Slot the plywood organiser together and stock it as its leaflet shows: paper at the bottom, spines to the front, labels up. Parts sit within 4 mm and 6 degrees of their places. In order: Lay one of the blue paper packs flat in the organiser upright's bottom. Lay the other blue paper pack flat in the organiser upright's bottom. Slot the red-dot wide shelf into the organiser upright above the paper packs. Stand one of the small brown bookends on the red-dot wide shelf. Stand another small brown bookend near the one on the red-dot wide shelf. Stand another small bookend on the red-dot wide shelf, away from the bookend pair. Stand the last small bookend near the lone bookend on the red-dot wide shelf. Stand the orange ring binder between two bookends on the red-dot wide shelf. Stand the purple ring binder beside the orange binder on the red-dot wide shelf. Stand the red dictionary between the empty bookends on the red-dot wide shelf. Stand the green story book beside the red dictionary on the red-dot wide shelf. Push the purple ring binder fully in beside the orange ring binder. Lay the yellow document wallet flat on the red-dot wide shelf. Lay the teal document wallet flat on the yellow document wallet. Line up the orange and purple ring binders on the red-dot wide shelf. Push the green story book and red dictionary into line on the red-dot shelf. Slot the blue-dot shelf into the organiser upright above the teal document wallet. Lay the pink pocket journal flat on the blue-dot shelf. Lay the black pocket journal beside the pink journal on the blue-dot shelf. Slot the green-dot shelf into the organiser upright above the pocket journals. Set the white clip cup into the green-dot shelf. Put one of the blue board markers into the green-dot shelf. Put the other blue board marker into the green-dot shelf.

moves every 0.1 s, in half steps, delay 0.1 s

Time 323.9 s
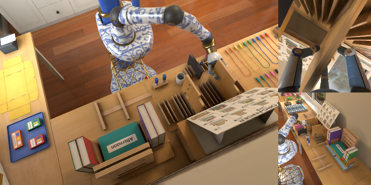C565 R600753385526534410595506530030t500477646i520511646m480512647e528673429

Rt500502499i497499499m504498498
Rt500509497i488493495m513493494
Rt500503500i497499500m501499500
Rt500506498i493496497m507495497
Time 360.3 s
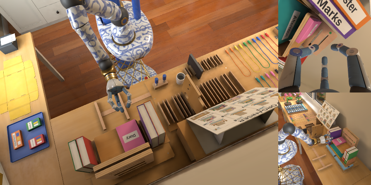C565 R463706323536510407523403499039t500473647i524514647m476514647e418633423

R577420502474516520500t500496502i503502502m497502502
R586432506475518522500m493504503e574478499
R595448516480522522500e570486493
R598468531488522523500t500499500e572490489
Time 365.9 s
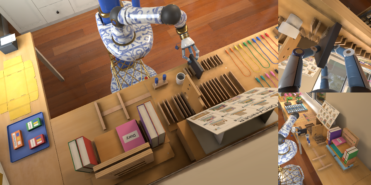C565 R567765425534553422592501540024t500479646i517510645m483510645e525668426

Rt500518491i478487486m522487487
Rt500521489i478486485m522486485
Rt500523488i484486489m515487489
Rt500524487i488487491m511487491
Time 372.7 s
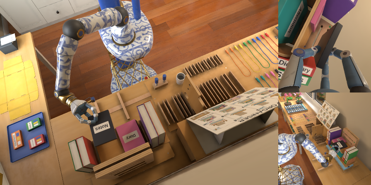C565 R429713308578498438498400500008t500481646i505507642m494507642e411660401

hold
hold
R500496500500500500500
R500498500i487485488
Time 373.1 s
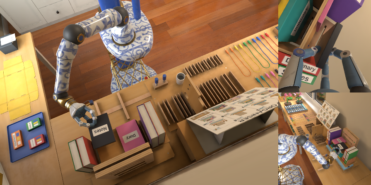C565 R428716307578499438500400501008t500481646i505507642m494507642e410663399

hold
hold
hold
R504512491500498500500
R507526483498494499500
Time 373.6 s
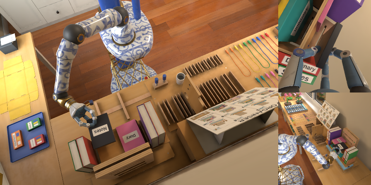C565 R428716307578500438500400501008t500481646i505507642m494507642e410663399

R509534478498492499500
R511534479498492499500
R510528482m512486489
R505524487500498500500
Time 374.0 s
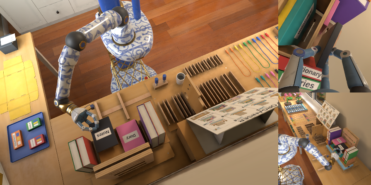C565 R430722303582499442500400501008t500481646i505507642m494507642e410672395

R504518491
R504516491
R502510494
hold
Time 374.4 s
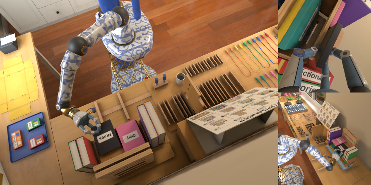C565 R431727301582500443500400501008t500480646i505507642m494506642e411677393

hold
hold
Rt500523487i488485488
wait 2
Rt500512494i493493495m506493495
Rt500500501i499500500m501500500
Rt500499500i501500500m499500500
Rt500499500i501500500m499500500
Rt500499499i502500499m498500499
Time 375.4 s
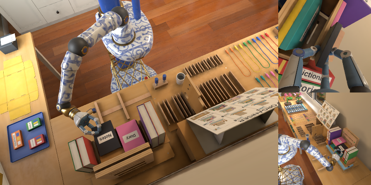C565 R431727300582499443500400501012t500478647i506508642m493508643e410678393

Rt500498500i502501500m498501500
Rt500492500i513506502m488505502
Rt500492500i518507504m484507504
Rt500492500i514505503m487505503
Rt500499500i507502502m493502502
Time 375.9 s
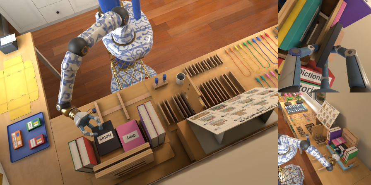C565 R431727300582499443500400501035t500470646i520513645m480513645e410678393

Rt500502500
Ri501500501
hold
hold
R492500518t500497500i504502500m496502500
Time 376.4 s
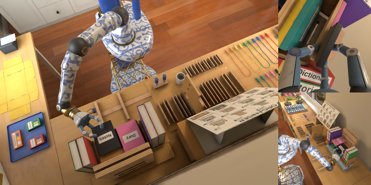C565 R431727300582499443500400501040t500471646i524514646m476514646e410678393

R484500539t500495500i505503500m494503500
R479498550
R478498547
R481500546
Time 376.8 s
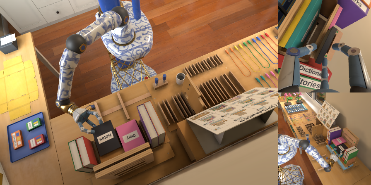C565 R428727307582499443500400501049t500467646i528517646m472516646e409674396

R484502543502502501500
R495504528503510503500
R504504510505516504500
R510506502507520505500
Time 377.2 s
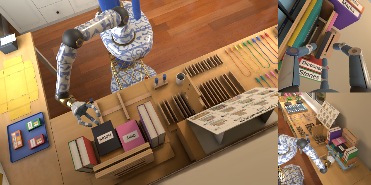C565 R425728315580500440501400500051t500466646i529517646m470517646e407668399

R510508502507520505500
R512506503507520505500
R513506501508520506500e512464514
R511506500508522506500
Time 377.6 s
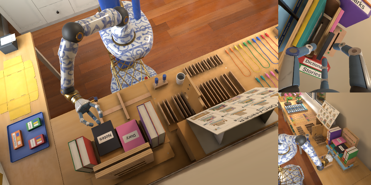C565 R426729315570506429504400496052t500466646i529517646m470517646e410660401

R510506502507522505500
R512506503507520505500
R512506503507520505500
R510506502507522505500
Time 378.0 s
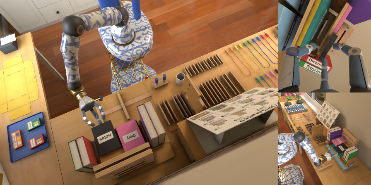C565 R428731315558512419506401490052t500466646i529517646m470517646e413654404

R511508500507522503500
R511506500507520503500
R510504498505516504500
R510502487503510503500
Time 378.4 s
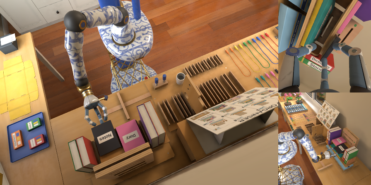C565 R430732315546517413507401485052t500466646i529517646m470517646e417649405

R513500475
R516498468
R517498466
R517500466
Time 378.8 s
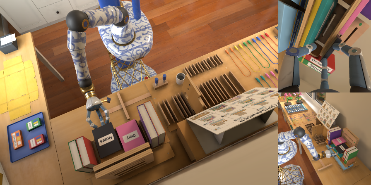C565 R432733311540519410508402482051t500466646i529517646m470517646e420648403

R514500467
R511498474
R507498483
R503500493
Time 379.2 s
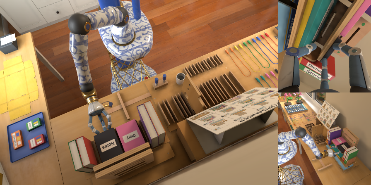C565 R435733304540519410508402483051t500466646i529517646m470517646e422650401

R501500498m500501501
R496500509
R492500518
R491500516
